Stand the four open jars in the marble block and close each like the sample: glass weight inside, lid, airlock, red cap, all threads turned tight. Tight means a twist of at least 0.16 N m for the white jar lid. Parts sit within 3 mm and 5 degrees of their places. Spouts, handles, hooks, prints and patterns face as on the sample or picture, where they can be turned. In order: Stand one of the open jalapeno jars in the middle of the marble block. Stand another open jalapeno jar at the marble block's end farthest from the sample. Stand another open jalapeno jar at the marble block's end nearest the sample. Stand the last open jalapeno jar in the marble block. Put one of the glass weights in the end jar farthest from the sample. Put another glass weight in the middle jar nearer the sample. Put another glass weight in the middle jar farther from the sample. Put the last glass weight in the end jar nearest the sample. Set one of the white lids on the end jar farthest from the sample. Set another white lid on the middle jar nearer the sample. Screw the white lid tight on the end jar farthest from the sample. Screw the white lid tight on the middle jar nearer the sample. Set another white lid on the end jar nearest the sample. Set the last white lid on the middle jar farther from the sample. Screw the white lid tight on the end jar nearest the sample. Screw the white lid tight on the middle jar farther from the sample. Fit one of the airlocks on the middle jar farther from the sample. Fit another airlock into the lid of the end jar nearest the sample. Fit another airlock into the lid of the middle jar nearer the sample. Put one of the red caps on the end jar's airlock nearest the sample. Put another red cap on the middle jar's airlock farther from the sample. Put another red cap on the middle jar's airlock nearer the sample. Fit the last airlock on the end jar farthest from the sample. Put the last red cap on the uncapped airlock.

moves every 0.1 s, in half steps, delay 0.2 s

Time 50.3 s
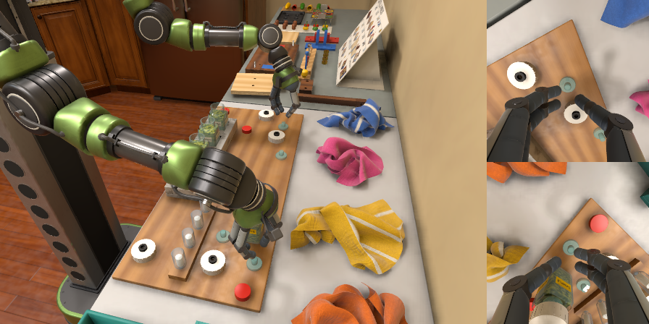C538 R501643359500600500414500449018t500482645i512517646m488517646e408569385 L528642494499600500571500429019t500519646i512482647m488483647e430573509

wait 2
R496516499 L500516500500498498500
R494532499498500502500 L500532498
R493544497 L500546498
R496546499t500503500i500496500m500497500 L500546498t500495500i500505500m500504500
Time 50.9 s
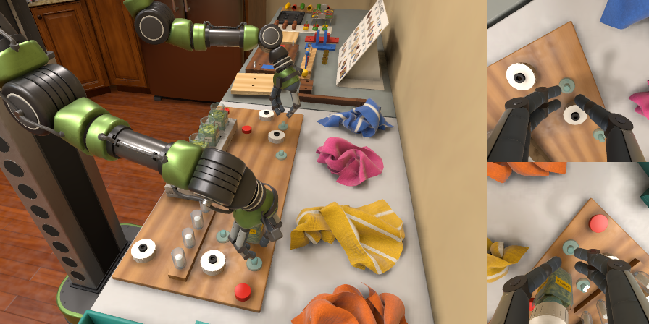C538 R501643359500600500414500449018t500482645i512517646m488517646e408569385 L529643494500600500571500430019t500519646i512482647m488483647e430573509

R498538498t500504500m500496500 L500540500m500505500
R496528501t500504500i500495500m500496500 L500528500t500495500i500506500m500505500
R498514500t500504500i500495500m500496500 L498514500t500495500i500506500m500505500
Rt500504500i500495500m500496500 Lt500495500i500506500m500505500
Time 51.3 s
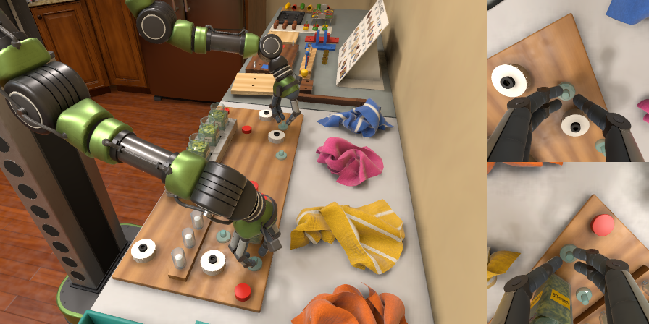C538 R500651359499600500414499449014t500484645i512515646m488515646e410567384 L529651494500600500571500430013t500516646i512485647m488485647e432572509

R498500500t500504500i500495500m500496500 Lt500495500i500506500m500506500
Rt500499500i500495500m500496500 Lt500498499i500502499m500501499
Rt500502499i500499499m500499499 Lt500495497i500504498m500503498
Rt500505498i500497498m500498499 Lt500492496i500506497m500505497
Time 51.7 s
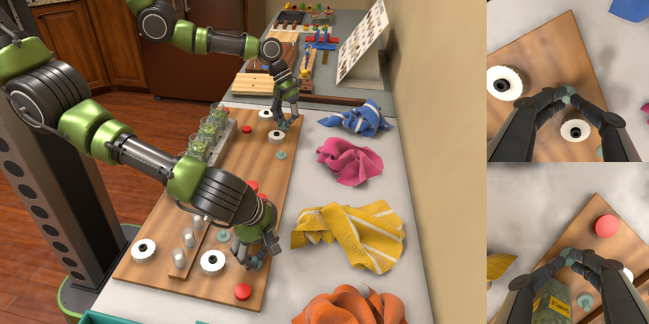C538 R500652359499600500414499449006t500488646i512510647m488511647e411567383 L529652494501600500572499430005t500512646i512490648m488490647e433572509

Rt500509496i500496497m500496498 L498500500t500491496i500507497m500506498
Ri500495498m500495498
R498486500i500494498 L496494501m500506498
R496466501 L494484501
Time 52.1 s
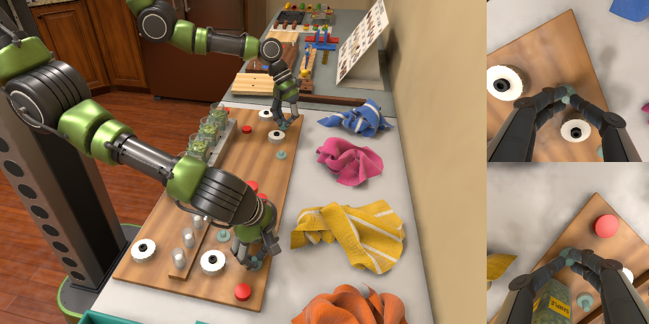C538 R500653359499600500414499449004t500489645i512509646m488511646e411567383 L529653494500600500572499430003t500510645i512490647m488491646e433572509

R498436500 L485470499
R498402500 L473458497
R495376503 L456450494502500502500
R489360506 L440446494
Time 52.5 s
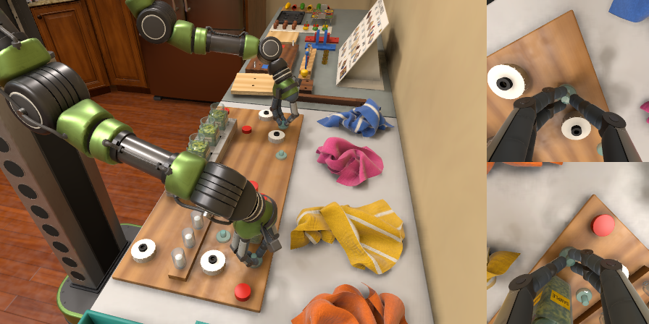C538 R500649359499600500414499449002t500490644i512509646m488511646e409568384 L528651494500600500571500430002t500510645i512491647m488491646e431572509

R473366518500498500500 L429444492
R449384532500496500500 L423444491
R423414552500494502500 L419446492500500502500
R401446568500492502500 L417448492
